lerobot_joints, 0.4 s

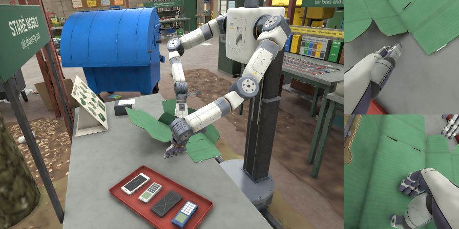R joints 68 21 -116 88 59 -33 16, 441 -14 824, -8 -21 -97, 36 91 -22, 52, tips 15 14 125, 21 80 125, 4 81 125, -13 81 122, -28 83 109. L joints 47 24 -29 32 59 -78 -100, 600 353 834, 0 28 -96, -2 96 28, 29, tips 55 -104 74, 26 -143 97, 4 -153 102, -18 -144 97, -40 -120 89. Torso joints 850. Base. Camera 865 1117 1499, -26 -85 -45, -94 32 -6
{"right_j1.pos": 67.6, "right_j2.pos": 20.8, "right_j3.pos": -116.4, "right_j4.pos": 87.7, "right_j5.pos": 59.1, "right_j6.pos": -33.3, "right_j7.pos": 15.8, "right_grip.pos": 54, "right_thumb_x.pos": 14.7, "right_thumb_y.pos": 13.6, "right_thumb_z.pos": 124.5, "right_index_x.pos": 21.0, "right_index_y.pos": 79.9, "right_index_z.pos": 125.1, "right_middle_x.pos": 3.9, "right_middle_y.pos": 80.6, "right_middle_z.pos": 125.2, "right_ring_x.pos": -12.6, "right_ring_y.pos": 81.2, "right_ring_z.pos": 121.7, "right_little_x.pos": -27.6, "right_little_y.pos": 83.0, "right_little_z.pos": 108.9, "left_j1.pos": 46.8, "left_j2.pos": 23.8, "left_j3.pos": -28.6, "left_j4.pos": 32.3, "left_j5.pos": 58.9, "left_j6.pos": -77.5, "left_j7.pos": -100.1, "left_grip.pos": 30, "left_thumb_x.pos": 55.2, "left_thumb_y.pos": -104.1, "left_thumb_z.pos": 74.1, "left_index_x.pos": 26.5, "left_index_y.pos": -143.1, "left_index_z.pos": 97.1, "left_middle_x.pos": 4.4, "left_middle_y.pos": -153.3, "left_middle_z.pos": 102.0, "left_ring_x.pos": -17.9, "left_ring_y.pos": -144.4, "left_ring_z.pos": 97.4, "left_little_x.pos": -39.5, "left_little_y.pos": -120.3, "left_little_z.pos": 88.5, "t1.pos": 850.2, "forward.pos": 0.0, "left.pos": 0.0, "turn_left.pos": 0.0}

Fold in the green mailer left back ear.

{"right_j1.pos": 67.4, "right_j2.pos": 20.3, "right_j3.pos": -117.0, "right_j4.pos": 87.0, "right_j5.pos": 59.5, "right_j6.pos": -34.1, "right_j7.pos": 15.6, "right_grip.pos": 55, "right_thumb_x.pos": 14.7, "right_thumb_y.pos": 12.8, "right_thumb_z.pos": 124.7, "right_index_x.pos": 21.4, "right_index_y.pos": 81.7, "right_index_z.pos": 125.6, "right_middle_x.pos": 3.9, "right_middle_y.pos": 80.6, "right_middle_z.pos": 125.6, "right_ring_x.pos": -12.6, "right_ring_y.pos": 81.1, "right_ring_z.pos": 121.7, "right_little_x.pos": -27.4, "right_little_y.pos": 83.1, "right_little_z.pos": 109.2, "left_j1.pos": 40.9, "left_j2.pos": 23.8, "left_j3.pos": -28.8, "left_j4.pos": 45.3, "left_j5.pos": 57.5, "left_j6.pos": -78.5, "left_j7.pos": -90.6, "left_grip.pos": 30, "left_thumb_x.pos": 55.1, "left_thumb_y.pos": -104.1, "left_thumb_z.pos": 74.2, "left_index_x.pos": 26.5, "left_index_y.pos": -143.6, "left_index_z.pos": 96.8, "left_middle_x.pos": 4.4, "left_middle_y.pos": -153.1, "left_middle_z.pos": 101.8, "left_ring_x.pos": -17.9, "left_ring_y.pos": -144.4, "left_ring_z.pos": 97.4, "left_little_x.pos": -40.1, "left_little_y.pos": -122.8, "left_little_z.pos": 85.2, "t1.pos": 849.7, "forward.pos": 0.0, "left.pos": 0.0, "turn_left.pos": 0.0}
